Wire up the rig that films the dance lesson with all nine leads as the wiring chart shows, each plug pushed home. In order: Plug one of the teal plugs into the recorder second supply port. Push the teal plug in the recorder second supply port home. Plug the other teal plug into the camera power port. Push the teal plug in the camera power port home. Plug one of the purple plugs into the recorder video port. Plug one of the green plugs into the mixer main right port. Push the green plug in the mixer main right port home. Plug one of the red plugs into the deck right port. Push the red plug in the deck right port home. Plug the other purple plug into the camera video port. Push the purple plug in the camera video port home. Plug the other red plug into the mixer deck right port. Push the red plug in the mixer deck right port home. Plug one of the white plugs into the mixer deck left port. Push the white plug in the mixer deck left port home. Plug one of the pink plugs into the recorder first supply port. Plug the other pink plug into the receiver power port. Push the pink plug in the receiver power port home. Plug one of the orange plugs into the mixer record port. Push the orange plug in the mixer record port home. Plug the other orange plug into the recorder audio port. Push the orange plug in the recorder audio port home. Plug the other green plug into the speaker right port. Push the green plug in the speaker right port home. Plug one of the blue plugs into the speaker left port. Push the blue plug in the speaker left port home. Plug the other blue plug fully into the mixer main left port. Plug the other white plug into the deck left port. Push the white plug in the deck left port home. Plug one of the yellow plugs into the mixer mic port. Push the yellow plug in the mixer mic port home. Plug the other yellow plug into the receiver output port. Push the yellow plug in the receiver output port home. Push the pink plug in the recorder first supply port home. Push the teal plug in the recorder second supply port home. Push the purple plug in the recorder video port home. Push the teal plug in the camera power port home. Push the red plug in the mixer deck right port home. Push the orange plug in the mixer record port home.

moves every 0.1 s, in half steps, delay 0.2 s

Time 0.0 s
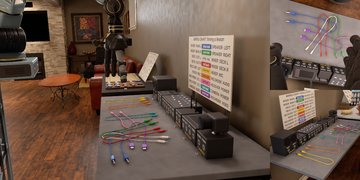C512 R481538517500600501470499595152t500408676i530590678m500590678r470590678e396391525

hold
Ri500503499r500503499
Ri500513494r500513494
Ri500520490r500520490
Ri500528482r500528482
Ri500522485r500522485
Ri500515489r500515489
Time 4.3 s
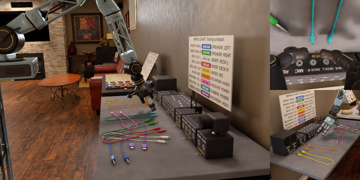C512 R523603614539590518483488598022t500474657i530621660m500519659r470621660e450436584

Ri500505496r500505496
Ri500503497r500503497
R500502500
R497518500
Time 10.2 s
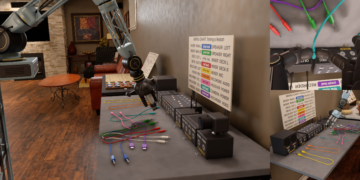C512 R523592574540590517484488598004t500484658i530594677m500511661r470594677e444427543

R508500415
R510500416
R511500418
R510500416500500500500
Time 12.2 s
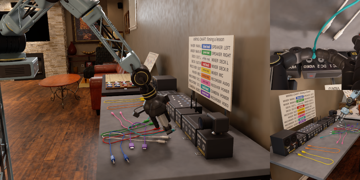C512 R534601514541590513485493599004t500484658i530594677m500511661r470594677e436449497

R524516522m500478486
R509508511i500499500m500479486r500499500
R503500502498500499500t500511493i500497501m500484490r500497501
Rt500510494i500499500m500485492r500499500
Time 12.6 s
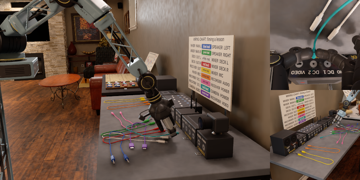C512 R540607520541590512485494599004t500484658i530594677m500511661r470594677e442452503

hold
R498500499i500511495m500485491r500511495
Ri500518490r500518490
Ri500518490r500518490
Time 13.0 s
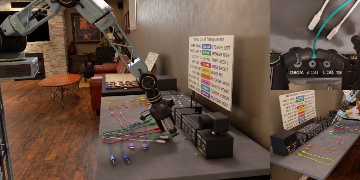C512 R540607520541590511485495599004t500484658i530593677m500511661r470593677e442452504

Ri500517489r500517489
Ri500515489r500515489
Ri500513490r500513490
Ri500510492r500510492
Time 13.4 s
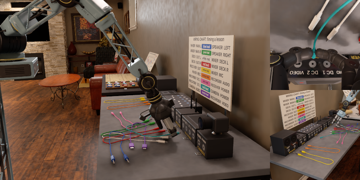C512 R540607520541590511485495599004t500484658i530614665m500511661r470614665e442452504

hold
hold
hold
R520498502499500504500
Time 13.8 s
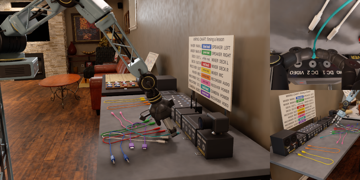C512 R540607520541590511485495599004t500484658i530626655m500511661r470626655e442452504

R542496503499500509500
R547498503
R537500504499502504500
R525498503
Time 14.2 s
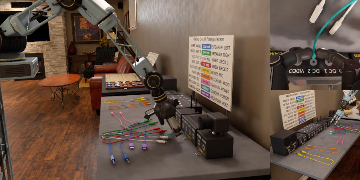C512 R547606521538592511485495599004t500484658i530626655m500511661r470626655e444456504

R520498507
R514500505
R512500504
R510500502
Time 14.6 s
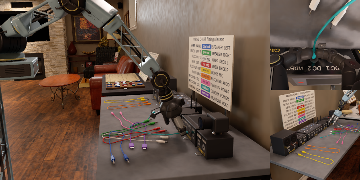C512 R551606521537592510486495599004t500484658i530626655m500511661r470626655e446459506

R508502503
R506498502
R504492501
R504494501
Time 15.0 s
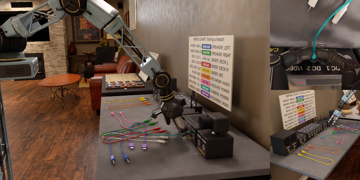C512 R552607522537592510486495599004t500484658i530626655m500511661r470626655e446460506

hold
hold
R503500500
hold
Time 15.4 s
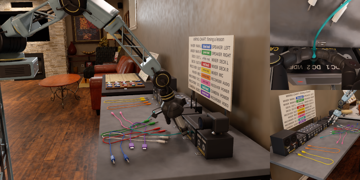C512 R552606522537592510486495599004t500484658i530626655m500511661r470626655e446459506

hold
Rt500505497m500492496
Rt500500499m500499500
R500498500t500499500m500501500
hold
R491500499501498498500t500498500m500502500
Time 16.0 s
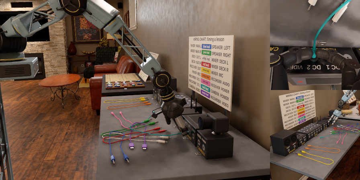C512 R552606522537592510486495599004t500483658i530626655m500511661r470626655e446459506

R485504497504496498500t500497500m500505500
R483506496505494496500t500498500i500499501m500504499r500499501
R487508498505494496500t500500499
R490512500507496497500
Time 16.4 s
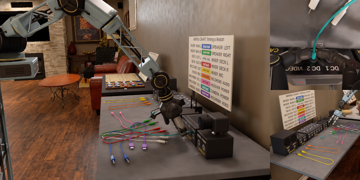C512 R550607521538592513484493598010t500481658i530626656m500515661r470626656e444460502

R493516500507496497500t500501500i500499501r500499501
R497512498
hold
hold
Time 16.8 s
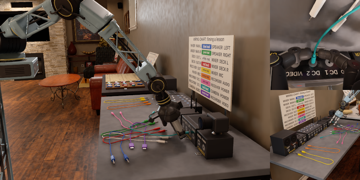C512 R549609521539590517481490598010t500482658i530625657m500515660r470625657e442464496

hold
R497500500t500502500m500498500
R496500502t500505500m500495500
Rm500495500
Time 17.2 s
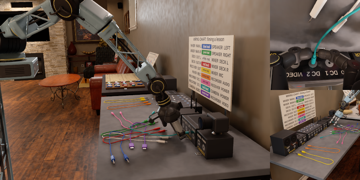C512 R548609521539590517481490598010t500482658i530625657m500515660r470625657e442464496

Rt500505500m500495500
Rt500504500m500495500
R502500501t500504500m500494500
R506500502t500500499m500494499
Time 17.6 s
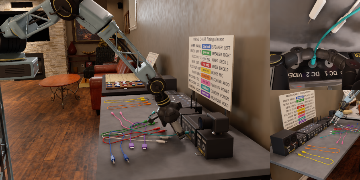C512 R548609521539590517481490598001t500487659i530625657m500511661r470625657e441464496

R512500501t500504497m500493496
R516498501t500511493i500496503m500483489r500496503
R520496502t500518488i500493506m500474481r500493506
R524496504t500520487i500492507m500471478r500492507
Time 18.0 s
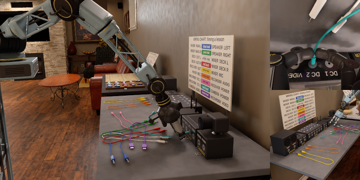C512 R549610521539590517481490598000t500487658i530624658m500509660r470624658e442465496

R527496504i500492506r500492506
R521500505i500492506m500472480r500492506
R521500505t500517489i500492506r500492506
R521498505i500492505r500492505
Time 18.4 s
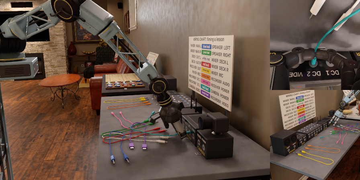C512 R550610521539590517481490598000t500489656i530614666m500508658r470614666e442466496

R521494505i500492505r500492505
Ri500496503r500496503
R521498505i500495503r500495503
hold
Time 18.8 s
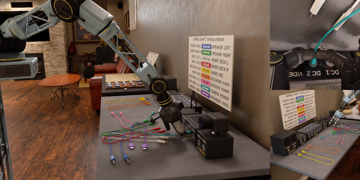C512 R550609521540590517481490598000t500489656i530606671m500508658r470606671e442465496

Ri500500499r500500499
Ri500499500r500499500
Ri500498501r500498501
R519498504i500496502r500496502
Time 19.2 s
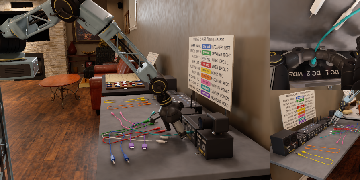C512 R550609521540590517481490598000t500489656i530603673m500508658r470603673e442465496

R512498504t500510494i500503498m500481488r500503498
R505500503t500497499i500515491m500499497r500515491
R500498503t500488501i500516490m500512501r500516490
R499496502t500487502i500515489m500514502r500515489
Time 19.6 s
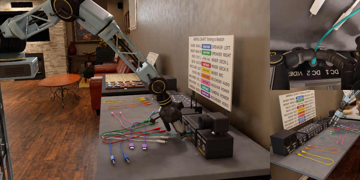C512 R550609521540590517481490598000t500488656i530605671m500508658r470605671e442465496

R497490500t500487502m500515502
R496484499t500494501i500507494m500507501r500507494
R493478500t500498500m500501500
R490470503500498500500t500501500i500506495r500506495
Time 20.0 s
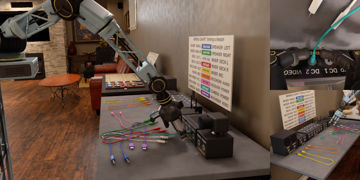C512 R550607522540590517481490598025t500475658i530615665m500523660r470615665e442463497

R486452524500494500500
R480438549500490500500
R478442580500482500500i500505496r500505496
R478456602502476501500
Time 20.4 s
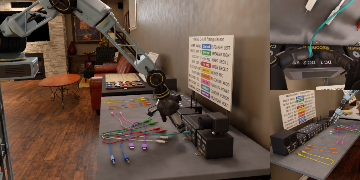C512 R546598526539590519477490597022t500476658i530618663m500522660r470618663e439454497

R478478614502470501500i500505496r500505496
R476492618502464501500i500504496r500504496
R475500622502462501500i500503497r500503497
R477500620502464501500
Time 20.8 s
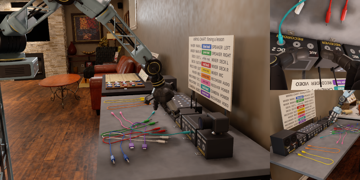C512 R541592549534590527457490590022t500476658i530622659m500522660r470622659e439449501

R477500620502464501500
R475500619500464503500
R475500619502464501500
R475500619502462501500
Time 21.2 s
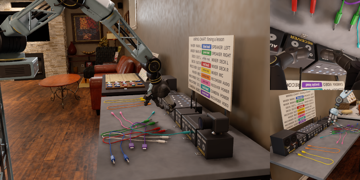C512 R536592575525590535435489575022t500476658i530624657m500522660r470624657e444453506

R475500619502462501500
R476502618502464501500
R478510614502468501500
R480520605502470501500
